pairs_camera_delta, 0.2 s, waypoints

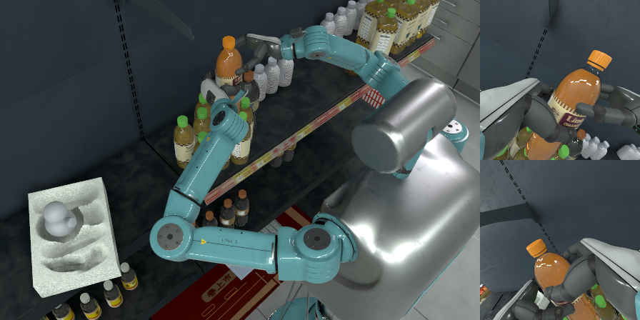R -21 -251 1184, -77 63 -10, -59 -64 48, 57, tips 15 13 124, 20 84 126, 3 85 126. L -30 -213 1221, 43 -43 80, 88 39 -27, 57, tips 15 -12 124, 21 -82 125, 4 -84 125. Camera 1197, 4 -62 -78

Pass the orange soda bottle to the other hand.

R: position x=+1 y=+0 z=-1 rotation rx=-0.1 ry=-0.1 rz=+0.0 grip=-12 thumb thumb_x=+0 thumb_y=-1 thumb_z=+0 index index_x=+0 index_y=+1 index_z=+0 middle middle_x=+0 middle_y=+1 middle_z=+0 | L: position x=+0 y=+0 z=-1 grip=-15 thumb thumb_x=+1 thumb_y=-25 thumb_z=-5 index index_x=+0 index_y=+17 index_z=-2 middle middle_x=+0 middle_y=+9 middle_z=-1
